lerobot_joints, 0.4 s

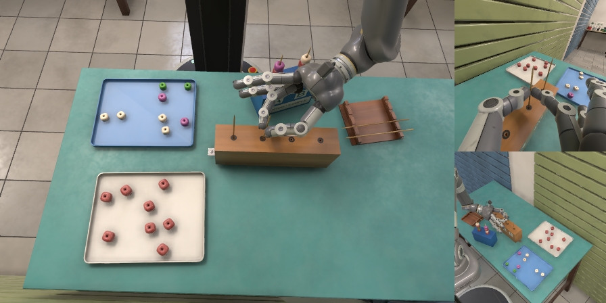R joints -58 52 1 109 -97 90 -137, 503 235 963, 65 -67 -35, -71 -71 3, 0, tips 0 -12 176, 30 110 168, 0 10 178, -30 110 168. Torso joints 828. Base. Camera 797 183 1512, -36 -5 -93, -17 98 1
{"j1.pos": -57.6, "j2.pos": 52.2, "j3.pos": 0.6, "j4.pos": 108.9, "j5.pos": -97.2, "j6.pos": 89.8, "j7.pos": -137.4, "grip.pos": 0, "thumb_x.pos": 0.0, "thumb_y.pos": -12.0, "thumb_z.pos": 175.8, "index_x.pos": 30.3, "index_y.pos": 110.4, "index_z.pos": 167.8, "middle_x.pos": 0.0, "middle_y.pos": 10.3, "middle_z.pos": 178.3, "ring_x.pos": -30.3, "ring_y.pos": 110.5, "ring_z.pos": 167.9, "t1.pos": 827.6, "forward.pos": 0.0, "left.pos": 0.0, "turn_left.pos": 0.0}

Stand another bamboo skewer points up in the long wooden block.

{"j1.pos": -57.4, "j2.pos": 53.7, "j3.pos": 0.7, "j4.pos": 108.1, "j5.pos": -97.0, "j6.pos": 89.3, "j7.pos": -136.7, "grip.pos": 3, "thumb_x.pos": 0.0, "thumb_y.pos": -15.3, "thumb_z.pos": 176.0, "index_x.pos": 30.3, "index_y.pos": 110.4, "index_z.pos": 167.7, "middle_x.pos": 0.0, "middle_y.pos": 13.4, "middle_z.pos": 178.6, "ring_x.pos": -30.3, "ring_y.pos": 109.8, "ring_z.pos": 167.7, "t1.pos": 827.5, "forward.pos": 0.1, "left.pos": 0.0, "turn_left.pos": 0.0}
